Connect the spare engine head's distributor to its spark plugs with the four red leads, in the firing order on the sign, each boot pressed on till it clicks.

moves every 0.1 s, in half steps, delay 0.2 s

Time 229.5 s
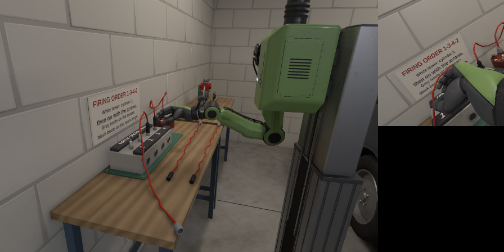C519 R470571482421538451443486581028t515525624i524568625m506568625r490540566e592583485

R500500497 B500500556
B500500563
B500500568
B500500574
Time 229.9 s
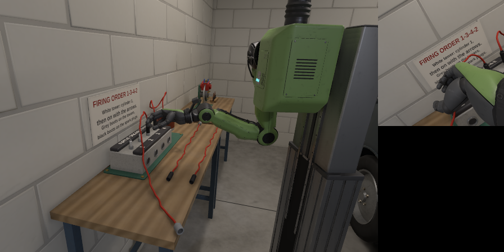C519 R463571464429538440432486572028t515525624i524568625m506568625r490540566e584583485

B500500577
B500500581
B500500584
R500500497 B500500586
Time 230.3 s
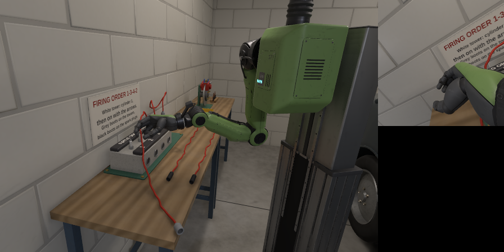C519 R458571437443538427418486556028t515525624i524568625m506568625r490540566e572583483

B500500588
B500500588
B500500588
B500500587
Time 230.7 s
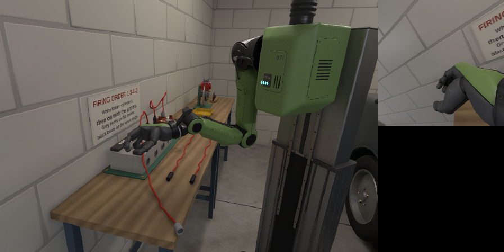C519 R460571405463538415407486534028t515525624i524568625m506568625r490540566e560583478

B500500585
B500500582
B500500578
B500500573
